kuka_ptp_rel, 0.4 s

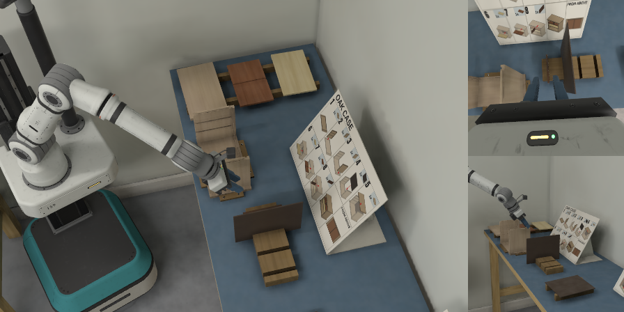R joints -35 28 89 33 39 -58, 563 448 219, 18 54 -82, 95 -32 0, 28. Torso joints 449. Base. Camera 1408 -20 1680, -52 28 -81, 53 85 -4

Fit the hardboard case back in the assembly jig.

PTP_REL {A1 2.88, A2 8.21, A3 -9.86, A4 0.28, A5 2.77, A6 -2.01}
